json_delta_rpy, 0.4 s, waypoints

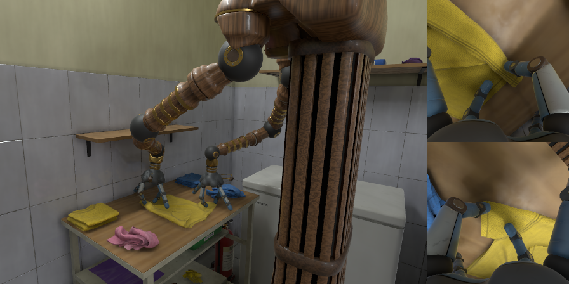R 471 -176 20, 0 0 -100, 19 98 0, 47, tips 0 -33 178, 146 0 157, 0 34 178, -146 0 158. L 732 33 30, 4 17 -98, 10 98 18, 42, tips 0 31 179, 146 0 157, 0 -31 179, -146 0 157. Base. Camera -284 890 592, 57 -81 -17, -82 -58 3

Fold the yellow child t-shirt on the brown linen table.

{"right": {"position": {"x": 0.0, "y": -0.3, "z": -0.2}, "thumb": {"thumb_x": 0.0, "thumb_y": -0.7, "thumb_z": 0.9}, "index": {"index_x": -0.7, "index_y": 0.0, "index_z": -0.2}, "ring": {"ring_x": -0.3, "ring_y": 0.0, "ring_z": -0.3}}, "left": {"position": {"x": 1.2, "y": 4.2, "z": 0.7}, "rotation": {"roll": 4.8, "pitch": -0.4, "yaw": 0.0}, "grip": 0.14, "thumb": {"thumb_x": 0.0, "thumb_y": -7.6, "thumb_z": 0.1}, "index": {"index_x": 0.1, "index_y": 0.0, "index_z": -0.1}, "middle": {"middle_x": 0.0, "middle_y": 7.9, "middle_z": 0.1}, "ring": {"ring_x": 0.1, "ring_y": 0.0, "ring_z": 0.1}}, "base": {"forward": 0.2, "left": 0.0, "turn_left": 0.0}}
